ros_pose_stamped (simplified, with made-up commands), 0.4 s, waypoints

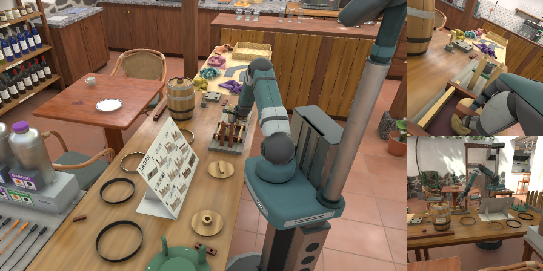R -7 -637 105, 25 -18 -95, -50 -87 3, 1, tips 17 36 124, 17 59 125, 7 45 62. Base. Camera 522 729 1049, -21 -79 -57, -97 25 0
pose: {position: {x: -0.0066, y: -0.6366, z: 0.1053}, orientation: {x: 0.955, y: -0.252, z: 0.145, w: 0.053}}
gripper: {position: 0.0012}
thumb: {thumb_x: 0.0166, thumb_y: 0.0362, thumb_z: 0.1240}
index: {index_x: 0.0170, index_y: 0.0593, index_z: 0.1250}
middle: {middle_x: 0.0067, middle_y: 0.0453, middle_z: 0.0623}
base: {forward: 0.0000, left: 0.0000, turn_left: 0.000}

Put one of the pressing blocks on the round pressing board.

pose: {position: {x: -0.0066, y: -0.6364, z: 0.1006}, orientation: {x: 0.952, y: -0.259, z: 0.153, w: 0.053}}
gripper: {position: 0.0003}
thumb: {thumb_x: 0.0176, thumb_y: 0.0521, thumb_z: 0.1180}
index: {index_x: 0.0186, index_y: 0.0435, index_z: 0.1191}
middle: {middle_x: 0.0067, middle_y: 0.0454, middle_z: 0.0622}
base: {forward: 0.0000, left: 0.0000, turn_left: -0.001}
